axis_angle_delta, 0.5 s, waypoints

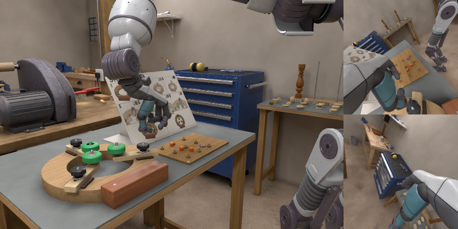R 599 53 573, 0 0 -100, 100 0 0, 119, tips 21 -14 152, 30 130 154, 6 130 155. L -31 678 103, 0 1 -100, -75 66 1, 18, tips 24 -32 133, 26 -85 135, 9 -55 93. Base. Camera -887 663 373, 97 -5 -24, -5 -100 0

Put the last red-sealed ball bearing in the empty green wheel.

right position: 0.0 0.0 0.0; thumb: 0.0 0.0 0.0; middle: 0.0 0.0 0.0
left position: 8.2 -14.5 -3.6; rotation: -0.01 -0.02 1.00 33.7; gripper: 1.8; thumb: 0.0 0.0 0.0; index: 0.0 0.0 0.0; middle: 0.0 0.0 0.0
base: 0.0 0.0 0.0
